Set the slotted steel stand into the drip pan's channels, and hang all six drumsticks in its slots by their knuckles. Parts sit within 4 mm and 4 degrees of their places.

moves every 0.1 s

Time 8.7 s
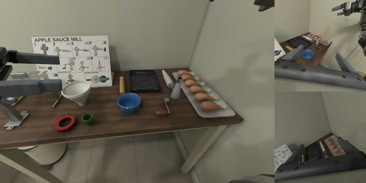C538 R564499337513536592597516480110e620507265 L460528304583526549549503413110e396575243 E478538

hold
E509499
E532497
E564493
E597490
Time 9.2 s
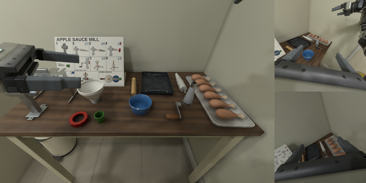C537 R580499325527536589592516465110e624507246 L473529309590526534535503406110e400575260 E487537

E623487
E637486
E637486
E624488
E597490
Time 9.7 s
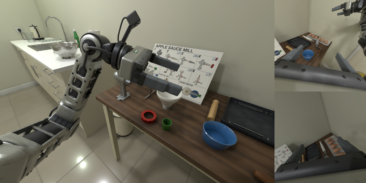C534 R623501258575536555553516417110e611509168 L527530310593526474472503404110e439576314 E524533

E562494
hold
hold
hold
hold
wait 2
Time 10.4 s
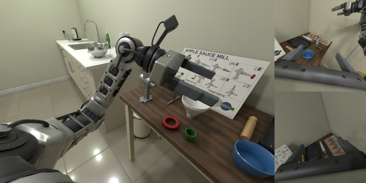C532 R626501231585536538534516407110e595509146 L544531302585526455452503412110e459577325 E536532

R496498500499501502460 L498496503499498500460
R490497501497503504460 L495492506498495501460
R483494503495505506460 L492487509496491501460
R478492505494506509470 L490483513495487502474
R472490505493508511500 L487479516494485503500
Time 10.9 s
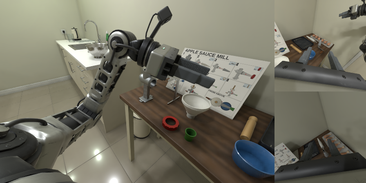C532 R620499233584546529527513404040e587495149 L541525306590526465464498407043e455573327 E536532

R468489505492509513500 L485477518493483503500
R466489506492509513500 L485477519492482502500
R466489506492509513500e480468530 L485477518492483502500
R466489505492509514500e488474533 L484476518493483503500
R466489504494509513500e495482531 L484477519493483503500
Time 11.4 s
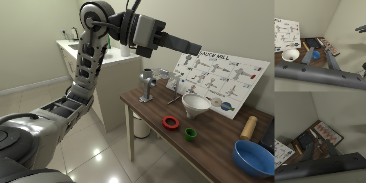C532 R602493236572569507508502400040e574475163 L533513316596528491496483401043e448561332 E536532

R470491498502505506500e498494511 L484478519493482503500
R476494492511501499500 L484478518493482503500
R482495487516498494500 L483478517493483502500
R484494488515496491500 L482479518492483502500
R479488489511493489500 L481480519492482503500
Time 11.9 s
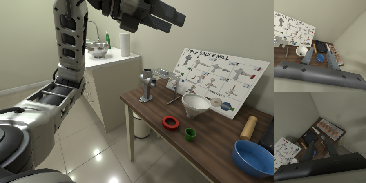C532 R590489233573567516506517402040e572477159 L525502325593532516525472407043e443546335 E536532

R473481488508492487500 L480481519493482503500
R472479488505493487500 L478483519494483503500
R474481491503494488500 L477486519494483503500
R480485494501495491500 L479490518494484503500e484477495
R487489495501496494500 L481492515495486502500e481479493
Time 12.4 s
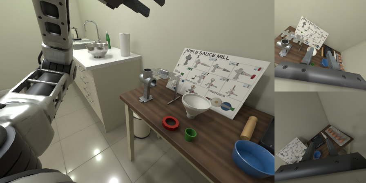C532 R575479227583545533524524406040e564480151 L512493336581542542557463427043e438532334 E536532

R493495497 L484493511496489501500e486484494
L490496508497493501500e492490496
L495499504
L499500501500499500500
L500499500
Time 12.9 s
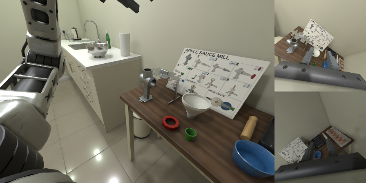C532 R573477226583543535526525407040e563480150 L507490340575545549566460436043e434527332 E536532

hold
hold
B500500494
B500500482
B500500469
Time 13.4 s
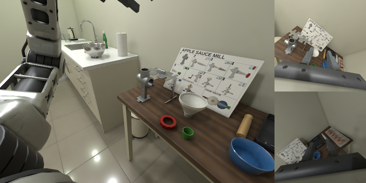C532 R573477226583543535526524407040e564480151 L507490340575545549566460436043e433527332 E536532

L501500500 B500500458
L501500500 B500500448
R500499499 L501500500 B500500439
L501500500 B500500432
B500500427
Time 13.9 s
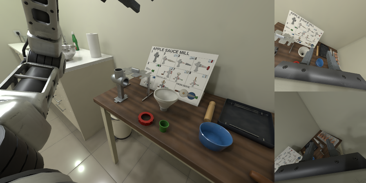C532 R573477226583543535526525407040e565480152 L508490340575545549566461436043e431527331 E536532

B500500424
B500500423
B500500425
B500500429
B500500434
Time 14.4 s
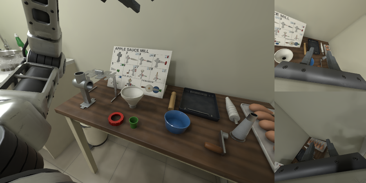C532 R573477226583543535526525407040e565480152 L508490340575545549566461436043e432527331 E536532

B500500442
B500500451
B500500462
R500500501 B500500473
L499500500 B500500486
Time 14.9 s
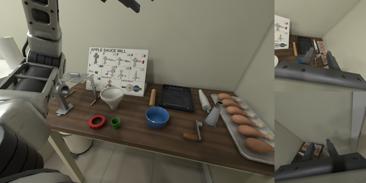C532 R573477226583543535526525407040e564480150 L508490340575545549566461436043e434527332 E536532

L498500500
hold
hold
hold
L497502503499497500500
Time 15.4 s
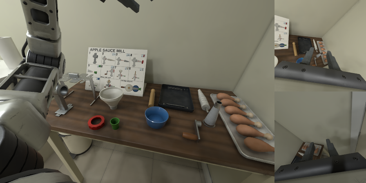C532 R573477226583543535526525407040e563480150 L507490340575545549566461436043e434527332 E536532

L494504506498494501500e491496496
L490507509497490501500e486495494
L487509512496487501500e487496494
L484511515495485502500e487494493
L482512517495483502500e487495493
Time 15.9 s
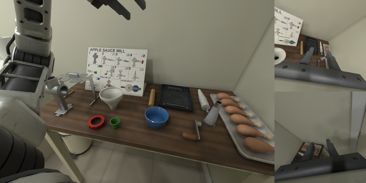C532 R573477226583543535526525407040e563480150 L501495346561551561579458456043e428525330 E536532

L479512518495482502500e486494492
L478512518494482502500e489494493
L475511520493482502500e490494493
L473511521492482503500e491495494
L470510522492482503500e491496494
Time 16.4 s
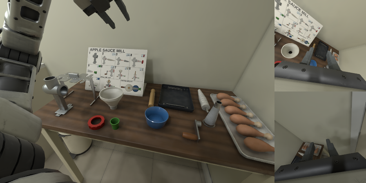C532 R573477226583543535526525407040e563480150 L487501357535562570591459491043e422522326 E536532

L470509522492483503500e493496495
L469509523492483503500e493496495
L469510522492482503500e495496496
L468510521493482503500e496498497
L468511520493483502500e495495495
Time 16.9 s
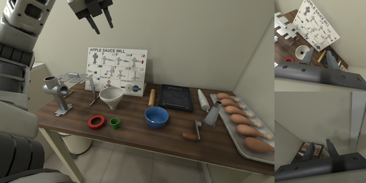C532 R573477226583543535526525407040e563480150 L472506368511572568591464523043e418520324 E536532

L467512519492483502500e492492492
L466513518492482502500e492492492
L466515516493482503500e492493492
L465517515493482503500e492495492
L464519514493482502500e493497493
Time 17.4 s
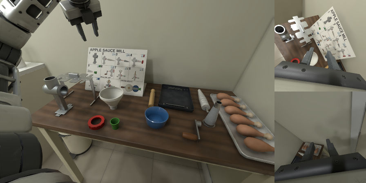C532 R573477226583543535526525407040e563480150 L452515379485582555577475559043e414517319 E536532

L464521513493482502500e494498494
L464523512493483502500e495500496
L464525511493482503500e497503499
L465529511494482503500e498506501
L467532511494482503500
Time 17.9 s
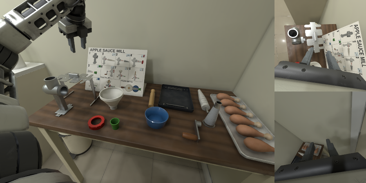C532 R573478226583543535526525407040e563480150 L432529385466587536553487584043e412518318 E536532

L468535511494482503500
L470537510494483504500
L473536509495484504500
L476531508496486503500
L482523506497490502500
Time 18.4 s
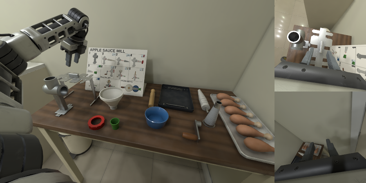C532 R573477226583543535526525407040e563480150 L417547390453587514526498597043e413521320 E536532

L489515504498493501500
L495507502499496501500
L499502501
hold
L500500500
L500501500
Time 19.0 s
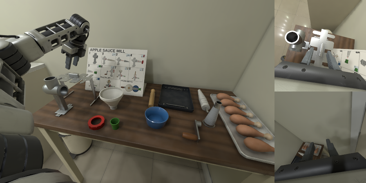C532 R573477226583543535526525407040e563480150 L415550391451587511521500598043e415522321 E536532

L500505501
L499511503
L498517505
L498521506
L496522505
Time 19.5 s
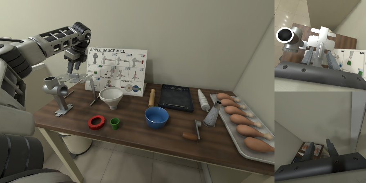C532 R573477226583543535526525407040e563480150 L414558394451586511521500598043e415524322 E536532

L494520503
L494516502
L496512501
L498507501
hold
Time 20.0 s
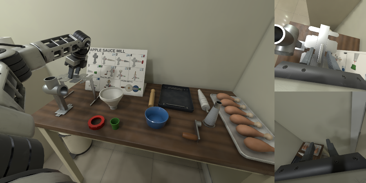C532 R573477226583543535526525407040e563480150 L412565394451587511521500598043e414526321 E536532

hold
L500499500500501500460
L500499500500500500460
L500500500500500500460
L501500500500500500486
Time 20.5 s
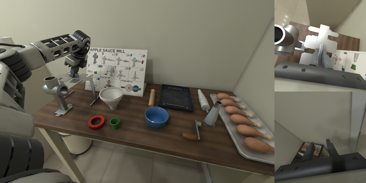C532 R573477226583543535526525407040e563480150 L412565394451587511522500598012e414526321 E536532

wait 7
L500493500
L500483500
L502469500500501500500e505487501
L505458499500503501500
L512453499500509502500
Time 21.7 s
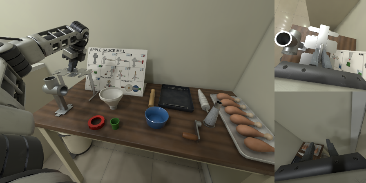C532 R573477226583543535526524407040e563480150 L413554394451587511524501597012e415522322 E536532

L519455499499514502500
L522458499498517502500
L524461498498518503500
L525463497499518503500
L526464495499518502500
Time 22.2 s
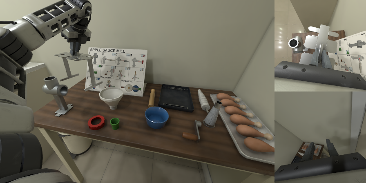C532 R573477226583543535526524407040e563480150 L424532393453585524552505585012e419514322 E536532

L530468491498519501500
L534474486497518501500e504485495
L538480480496518501500e502482492
L541485475496518501500e501481491
L544490471497518500500e499485491
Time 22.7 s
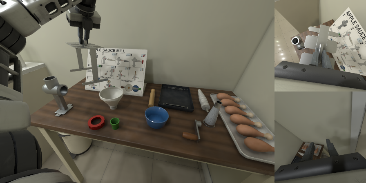C532 R573477226583543535526524407040e563480150 L443520385462586533578511561012e421506319 E536532

L545494469498518499500e499489493
L544499468499518498500e497495495
L544502466500518497500e497499497
L544505465501518497500e498500499
L543506465502518497500e499499499
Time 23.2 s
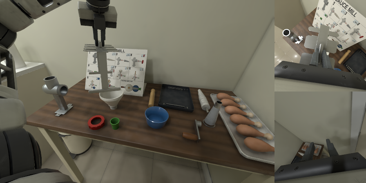C532 R573477226583543535526524407040e563480150 L467520367478588543595508531012e419503317 E536532

L539509465502518496500e498501499
L534512464501518496500e497503499
L527514467501516496500e495505499
L520515471501514497500e494506499
L514512478501510497500
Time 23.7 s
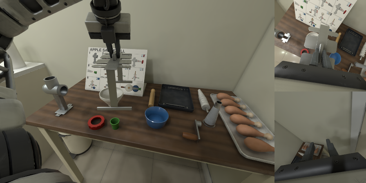C532 R573477226583543535526524407040e563480150 L483526350497587549600502502012e417505316 E536532

L509507485501507498500
L505503492
hold
hold
hold
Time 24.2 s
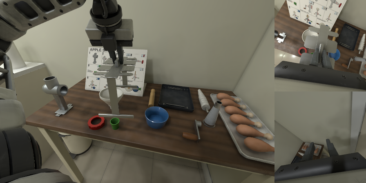C532 R573477226583543535526524407040e563480150 L486530345503587550600500493012e416506316 E536532

B503500497
B513500487
B527499473
B540499460
R503501501 L503499501 B550498449
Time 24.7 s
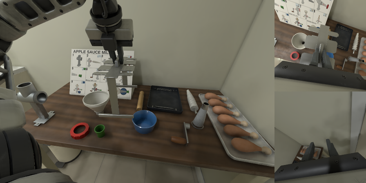C532 R573477226583543535526525407040e563480149 L486530345503586550600500493012e413506313 E536532

B557497442
L502498500 B561496439
B560497439
B556497443
B548498451
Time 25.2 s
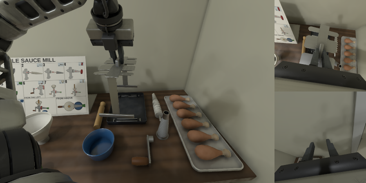C533 R573477226583543535526524407040e563480149 L486530345503587550600500493012e413506313 E536532

B538498461
B525499474
L498497497 B511500488
R498499498 L497497497
hold
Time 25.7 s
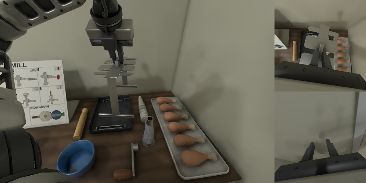C532 R573477226583543535526524407040e563480150 L486530345503587550600500494012e416506316 E536532

L499498499
hold
hold
hold
L495502503500499499500
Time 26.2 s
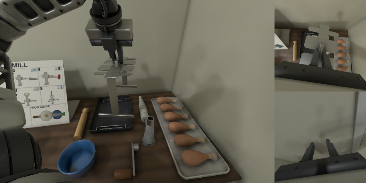C532 R573477226583543535526524407040e563480150 L486530345503586550600500494012e416506316 E536532

L489507509500497499500
L481514516500495498500
L476519520500493497500
L473523523500492497500
L473525523500492497500
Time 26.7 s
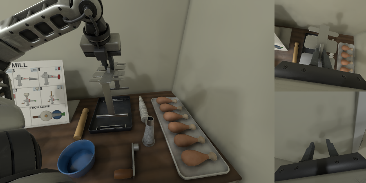C532 R573477226583543535526524407040e563480150 L474540355501586550600496505012e409518315 E536532

L480526517501494498500
L488526509501496499500
L495525503
L499525501
L500523499
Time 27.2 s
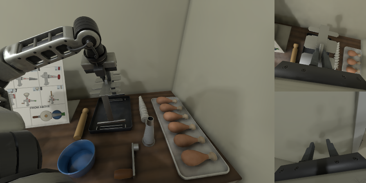C532 R573477226583543535526524407040e563480150 L469556360500586551599494510012e403530313 E536532

L500518499
L501511499
L500505499
L500501500
L500501501
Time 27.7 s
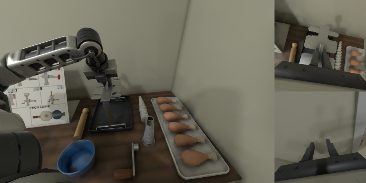C532 R573477226583543535526525407040e563480150 L469560360500586551599494510012e403532312 E536532

L500501502
L499501503
L499501504500500499500
L499501503
L498498500
